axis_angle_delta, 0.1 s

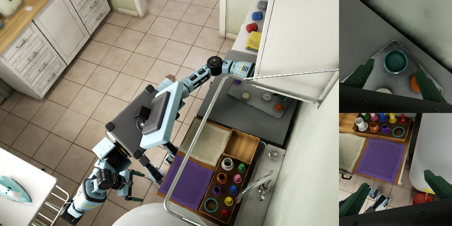R 340 -252 317, 42 40 -82, 69 -73 0, 110. L 497 765 84, 41 40 -82, 71 -71 0, 82. Base. Camera 800 -235 1596, -43 25 -87, 71 68 -16

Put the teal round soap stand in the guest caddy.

right position: 0.0 0.0 0.0
left position: 0.8 0.6 -1.5; rotation: 0.18 -0.45 -0.88 0.1
